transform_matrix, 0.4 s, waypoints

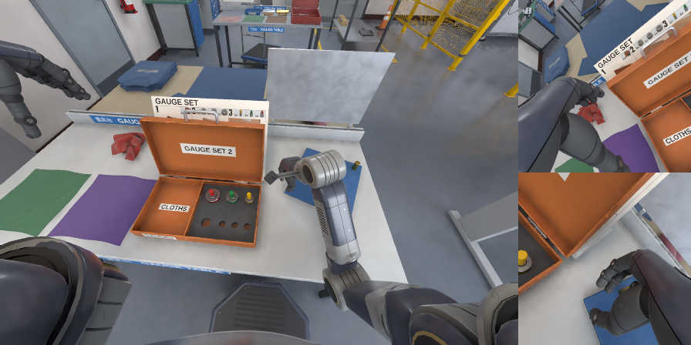R 455 -53 110, 0 0 -100, 95 30 0, 30, tips 15 24 124, 24 69 126, 6 69 126, -10 40 66, -22 39 59. L 368 399 413, 0 0 -100, -100 0 0, 96, tips 15 12 123, 21 -106 124, 4 -106 125, -13 -107 122, -28 -104 102. Base. Head 5 52. Camera 107 8 606, 61 5 -79, 9 -100 0
right matrix: -0.298 0.955 -0.003 0.455 0.955 0.298 0.001 -0.053 0.002 -0.003 -1.000 0.110; gripper: 0.030; thumb: 0.015 0.024 0.124; index: 0.024 0.069 0.126; middle: 0.006 0.069 0.126; ring: -0.010 0.040 0.066; little: -0.022 0.039 0.059
left matrix: 0.000 -1.000 -0.002 0.368 -1.000 0.000 -0.002 0.399 0.002 0.002 -1.000 0.413; gripper: 0.096; thumb: 0.015 0.012 0.123; index: 0.021 -0.106 0.124; middle: 0.004 -0.106 0.125; ring: -0.013 -0.107 0.122; little: -0.028 -0.104 0.102
base: 0.000 0.000 0.000
head: 0.088 0.908

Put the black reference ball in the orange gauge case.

right matrix: -0.275 0.961 -0.003 0.540 0.961 0.275 0.003 -0.182 0.004 -0.002 -1.000 0.113; index: 0.024 0.070 0.126
left matrix: 0.000 -1.000 -0.001 0.368 -1.000 0.000 -0.001 0.400 0.001 0.001 -1.000 0.413
